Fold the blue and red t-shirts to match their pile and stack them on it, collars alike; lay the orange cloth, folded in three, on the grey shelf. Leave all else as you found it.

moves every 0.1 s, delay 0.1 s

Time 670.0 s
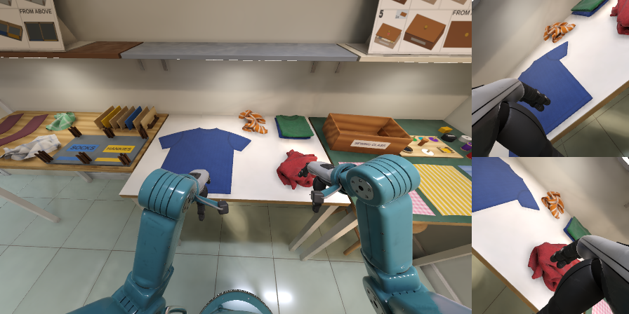C546 R553601309500600500499500600096t515488623i521606624m504606625e581608248 L475605306500600500501500400096t515512623i521394624m504394625e447611245 E499546

hold
B503502500
B510507498
B519514496
B529521495
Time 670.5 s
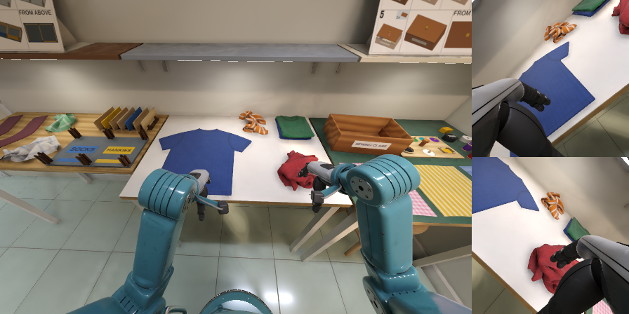C546 R553601310500600500499500600096t515488623i521606624m504606625e581608248 L475605306500600500501500400096t515512623i521394624m504394625e447611245 E499546

B537527494
B543532493
B547535492
B549536492
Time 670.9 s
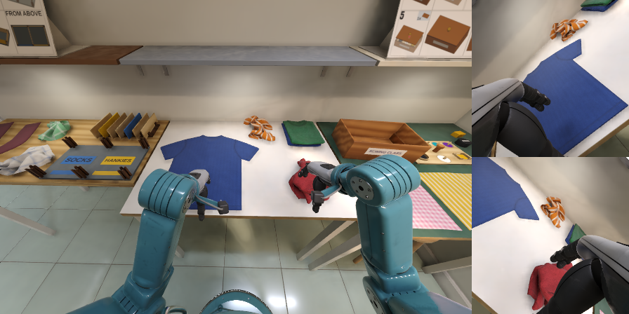C546 R553601309500600500499500600096t515488623i521606624m504606625e581608248 L475605306500600500501500400096t515512623i521394624m504394625e447611245 E499546

B550537492
B549536492
B546534492
B541530493
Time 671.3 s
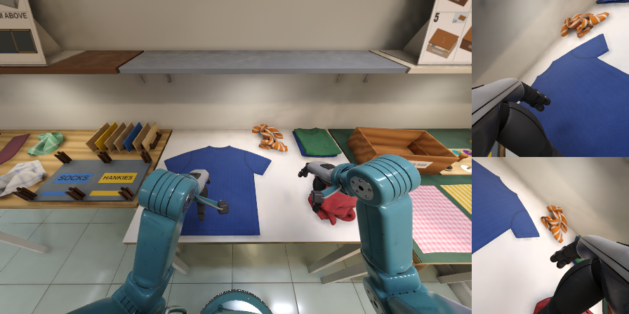C546 R553601309500600500499500600096t515488623i521606624m504606625e582608248 L475605306500600500501500400096t515512623i521394624m504394625e447611245 E499546

B534525494
B526519495
B518513497
B509506499
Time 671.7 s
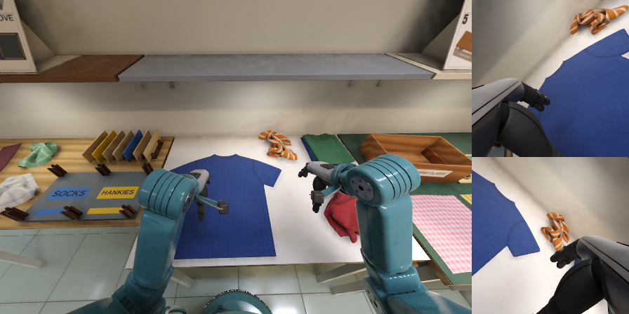C546 R554601309500600500499500600096t515488623i521606624m504606625e582608248 L475605306500600500501500400096t515512623i521394624m504394625e447611245 E499546

hold
hold
hold
hold
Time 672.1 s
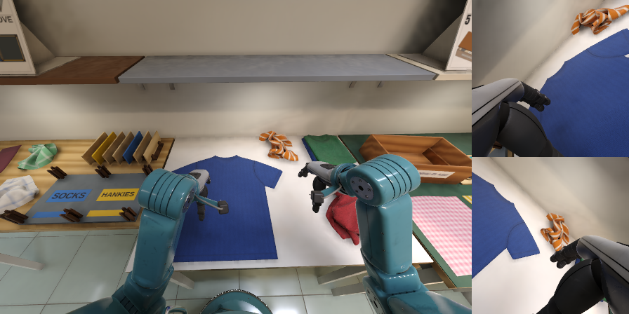C546 R553601309500600500499500600096t515488623i521606624m504606625e581608248 L475605306500600500501500400096t515512623i521394624m504394625e447611245 E499546

hold
hold
R500500502500498500500t500504501i500497501m500496500 L500500500500504500500t500497501i500503501m500504500
R499500505500496500500t500509501i500491501m500491500 L501500500500508500500t500491501i500509501m500509500e488500504
